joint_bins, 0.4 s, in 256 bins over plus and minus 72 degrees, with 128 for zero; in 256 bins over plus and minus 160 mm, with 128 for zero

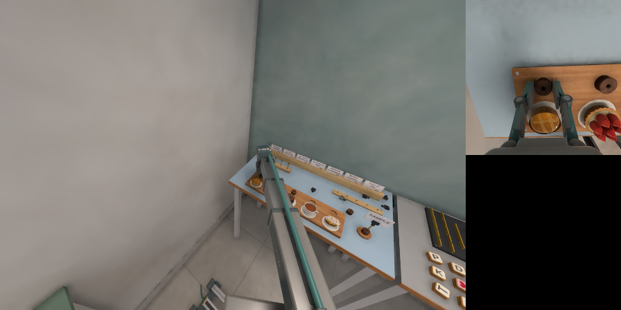R joints -8 88 133 133 -6 -80 39, 803 82 34, 15 -9 -99, -51 -86 0, 33. Torso joints 652. Base. Camera 40 181 794, 78 10 -62, 13 -99 0

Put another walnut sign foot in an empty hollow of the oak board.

128 129 128 128 128 127 128 117 128 128 128 128
